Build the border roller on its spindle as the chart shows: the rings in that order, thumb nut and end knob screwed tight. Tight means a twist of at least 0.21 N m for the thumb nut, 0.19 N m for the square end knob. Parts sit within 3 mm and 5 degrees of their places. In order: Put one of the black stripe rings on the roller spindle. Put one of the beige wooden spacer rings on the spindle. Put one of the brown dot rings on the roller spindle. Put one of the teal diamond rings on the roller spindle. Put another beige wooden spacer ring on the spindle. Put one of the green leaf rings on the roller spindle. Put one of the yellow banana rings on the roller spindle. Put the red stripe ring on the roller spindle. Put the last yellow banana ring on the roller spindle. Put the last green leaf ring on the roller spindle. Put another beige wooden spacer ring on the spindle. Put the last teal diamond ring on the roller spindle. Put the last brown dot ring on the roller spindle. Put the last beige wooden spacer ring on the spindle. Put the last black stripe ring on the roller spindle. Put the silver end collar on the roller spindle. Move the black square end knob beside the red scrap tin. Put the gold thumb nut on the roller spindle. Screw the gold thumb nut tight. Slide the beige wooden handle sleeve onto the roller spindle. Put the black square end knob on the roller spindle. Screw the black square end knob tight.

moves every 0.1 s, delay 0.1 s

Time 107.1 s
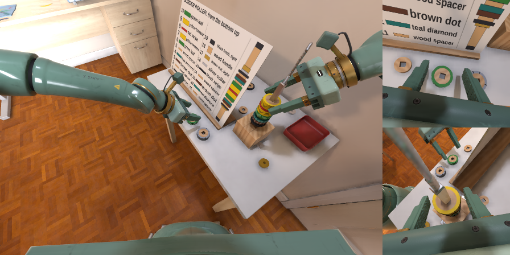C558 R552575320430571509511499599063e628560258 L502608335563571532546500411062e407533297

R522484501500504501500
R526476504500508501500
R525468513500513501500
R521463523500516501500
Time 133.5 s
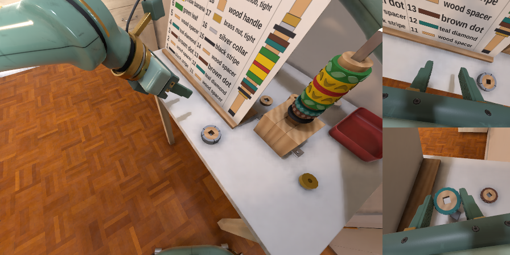C558 R528542374440571537552499585049e594533296 L493563320553576537557500418048e393529284

R512453476500489500500
R512453476500488500500
R510453475499488500500
R510454473499488500500
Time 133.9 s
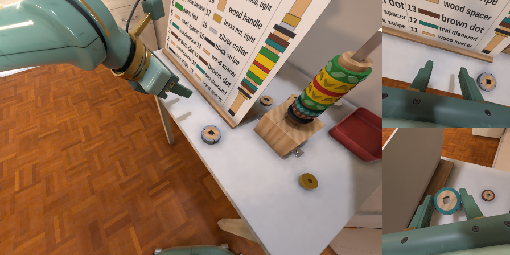C558 R533522364434571526537500593049e597522294 L493563320553576537557500418048e393529284

R510454470500487500500
R508456467500486500500
R506459464500486500500
R505463460500485500500
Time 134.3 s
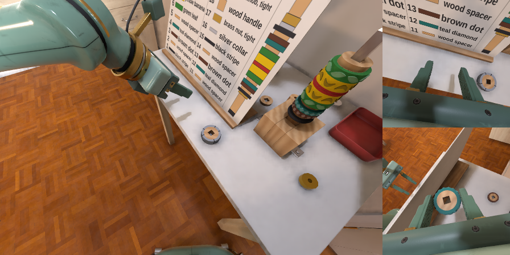C558 R536507352431571515520499598049e598511290 L493563320553576537557500418048e393529284

R505468455499483500500
R506475451499482500500
R508481449500481500500
R513484448500481500500
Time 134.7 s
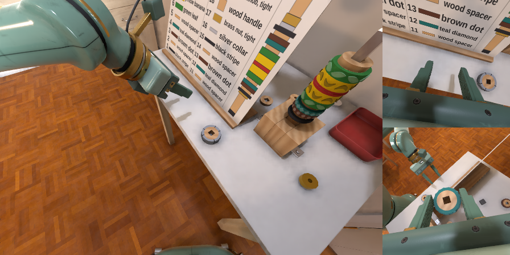C558 R539496332430571497495499600049e602506286 L493563320553576537557500418048e393529284

R516485448499481500500
R519487448499482500500
R520489449499482500500
R520492454499484500500
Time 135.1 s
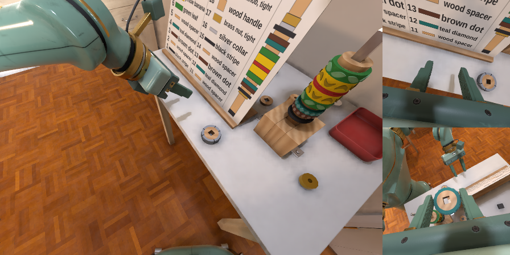C558 R547491310433571479469499595049e610504279 L493563320553576537557500418048e393529284

R517495462499486500500
R512500473500490500500
R508504483500494500500
R504503492499497500500
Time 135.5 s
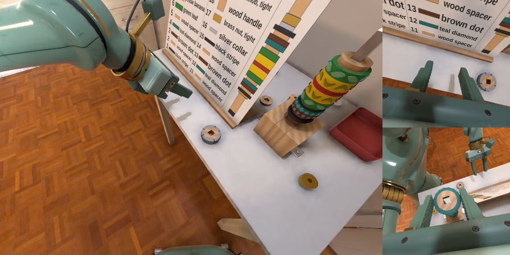C558 R553490298437571469455499589049e615505274 L493563320553576537557500418048e393529284

hold
hold
hold
R499505497
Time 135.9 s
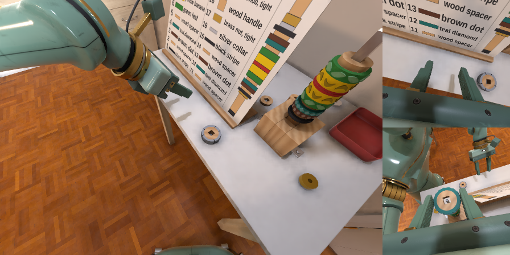C558 R553491297437571468454500589049e615505274 L493563320553576537557500418048e393529284

R497510495
R498510496
R499510498
R499522499
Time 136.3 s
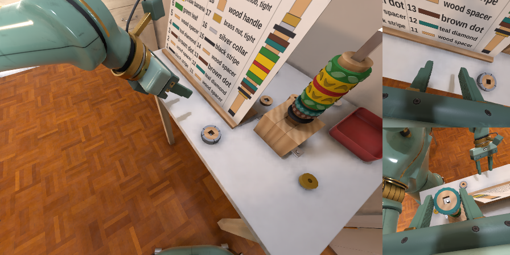C558 R552495296437571468454500589049e617509274 L493563320553576537557500418048e393529284

R500535499
R501542500
R501541500
R500532499
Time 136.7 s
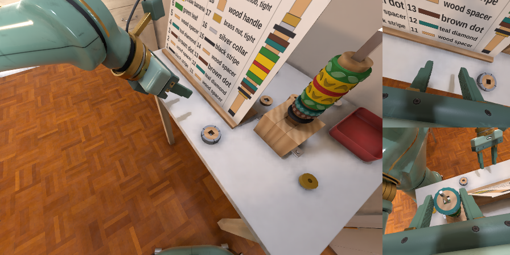C558 R552512296437570468454500589049e622519270 L493563320553576537557500418048e393529284

R500522499
R500518499
R500519499
R500519499
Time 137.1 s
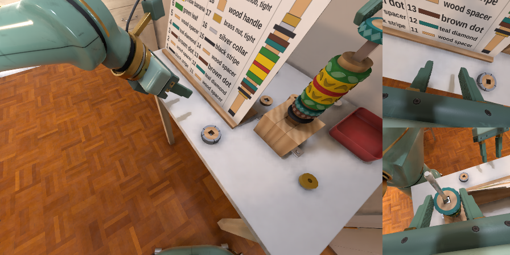C558 R552522296437571468454500589049e625524268 L493563320553576537557500418048e393529284

R500517499
R500511500
hold
hold
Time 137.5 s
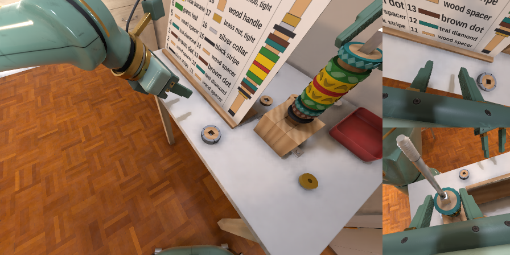C558 R552527296437571468454500589049e626526266 L493563320553576537557500418048e393529284

R500499499
R500499499500500500515
R500499499500500500514
R501499500
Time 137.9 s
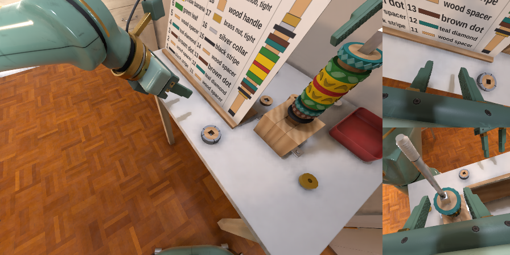C558 R552527296437571468454500589063e626526266 L493563320553576537557500418048e393529284

R508498502
R516498504501501499500
R523508502502505497500
R527521500503509494500
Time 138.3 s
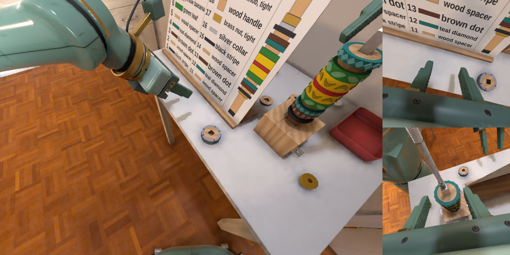C558 R560529298437573472459500591063e628526263 L493563320553576537557500418048e393529284

R525535499503512492500
R519544500503515492500
R511544506502518493500
R505538515501519495500
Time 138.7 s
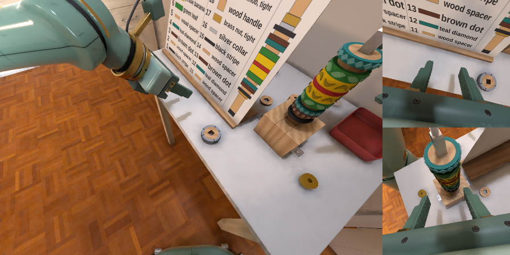C558 R567547300441580489482500598063e634530249 L493563320553576537557500418048e393529284

R498530527500519498500
R494522538500519501500
R490514547501519503500
R488509553501519504500e491503525
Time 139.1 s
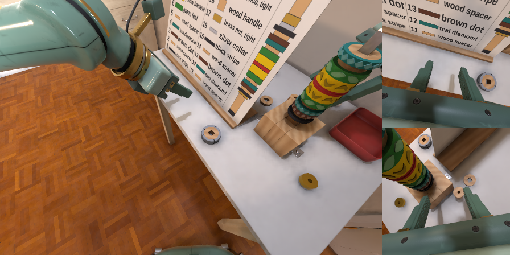C558 R564556314439579504506500600063e633533252 L493563320553576537557500418048e393529284

R486506556501519504500
R485503557502519504500
R484503557503519504500
R484502557503519504500
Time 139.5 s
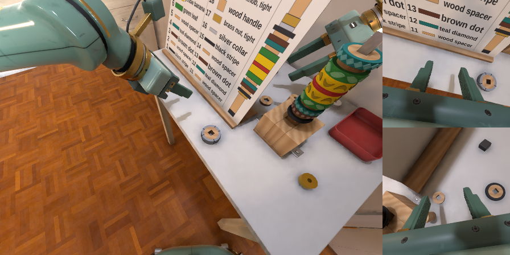C558 R557559342438575524536500593063e627535265 L493564320553576537557500418048e393529284

R484502557502519503500
R484503557502519503500
R484504557503519502500
R484505556502519501500
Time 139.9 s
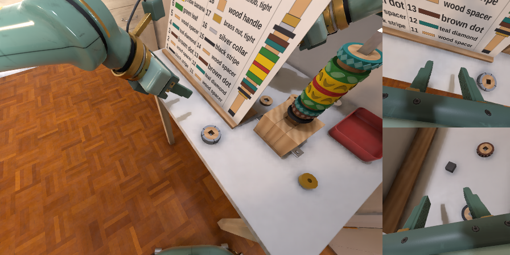C558 R552561363443572539557500582063e616538279 L493564320553576537557500418048e393529284

R484506556502520501500
R484506555502520501500e465498530
R484507554502520500500
R485508552502520500500
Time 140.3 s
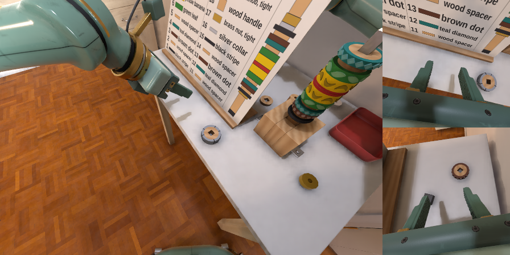C558 R545564387456571555578501563063e601537292 L493563320553576537557500418048e393529284

R486509545502518500500
R489509537501515499500
R492508526501511499500
R495506516501507500500
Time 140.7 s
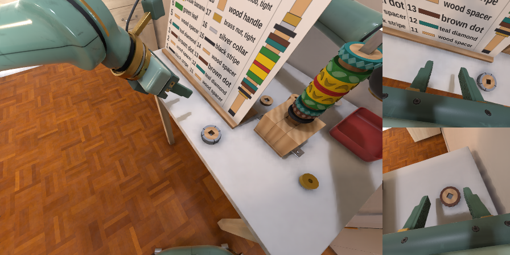C558 R540569403469571563589500545063e583537300 L493563320553576537557500418048e393529284

R498503507
hold
hold
hold
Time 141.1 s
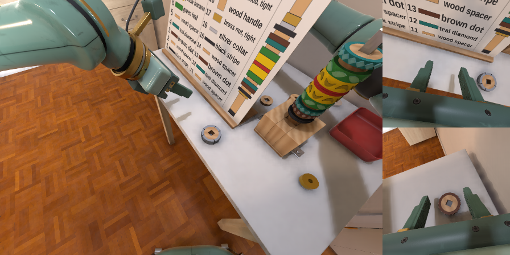C558 R540570405470570564591500542063e581537301 L493563320553576537557500418048e393529284

hold
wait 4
R500513499
R500526499
R500523500
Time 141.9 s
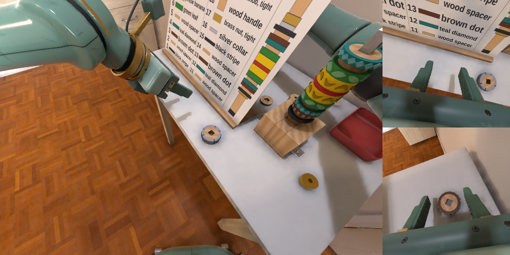C558 R540577405470571564591500542063e580540301 L493563320553576537557500418048e393529284

R499510499
R499502499
hold
hold
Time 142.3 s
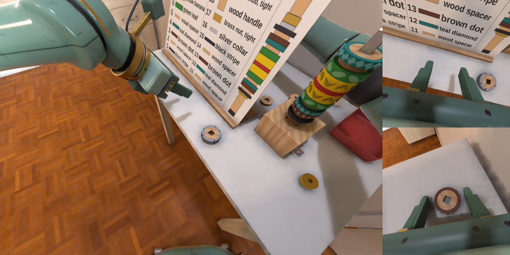C558 R540579405470570565591500542063e580542301 L493563320553576537557500418048e393529284

R500499499500500500460
R500499499500500500460
R500499499500500500460
R500499499500500500490
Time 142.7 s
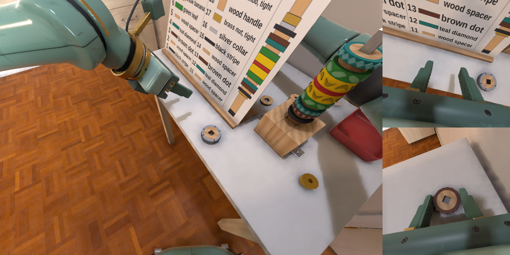C558 R540579405470570564591500542049e580542301 L493563320553576537557500418048e393529284

R500498499500500500490
R500495499500500500490
R500491498
R501484494500498500500
R502477489500496500500
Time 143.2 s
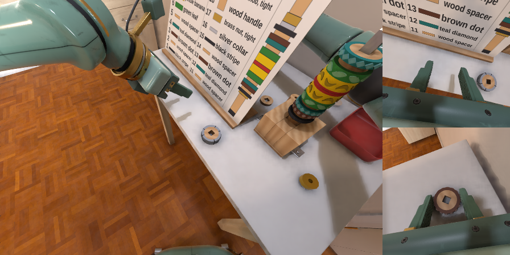C558 R540575404470570564590500543049e582540301 L493563320553576537557500418048e393529284

R502470482500494500500
R503465475500491500500
R504462468500489500500
R505461463500488500500
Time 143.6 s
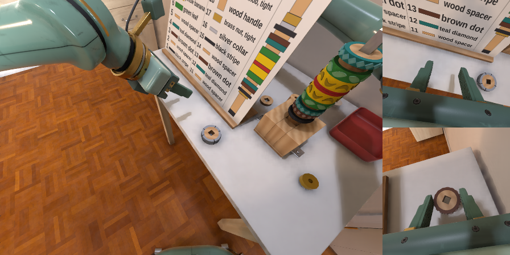C558 R541561394463570561585499553049e594535296 L493563320553576537557500418048e393529284

R505462461499487500500
R505462460499487500500
R505462460499487500500
R506463460499488501500
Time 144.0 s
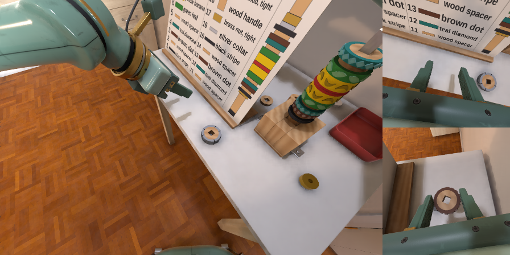C558 R544543375451570552572499569049e606529289 L493563320553576537557500418048e393529284

R506463460499489501500
R506463460500490500500
R506462460500491500500
R506461460499493500500
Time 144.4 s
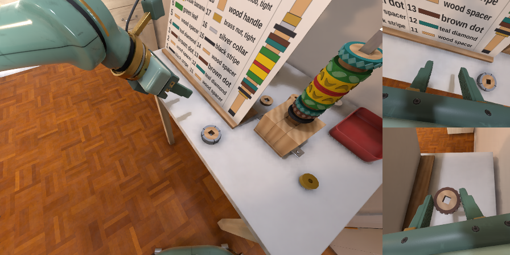C558 R546530360445570546563499577049e614523281 L493563320553576537557500418048e393529284

R507461461499494500500
R507461462
R506462462499497500500
R505462461
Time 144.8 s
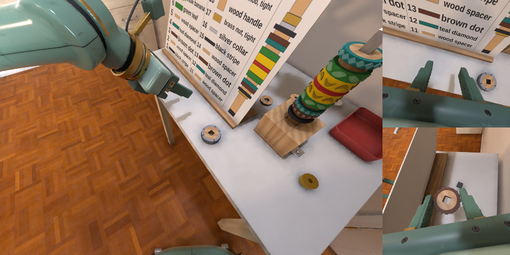C558 R549514344443571542559499581049e618517275 L493563320553576537557500418048e393529284

R506462460500498500500
R506464459500498500500
R505467457500497500500
R503470455499495500500
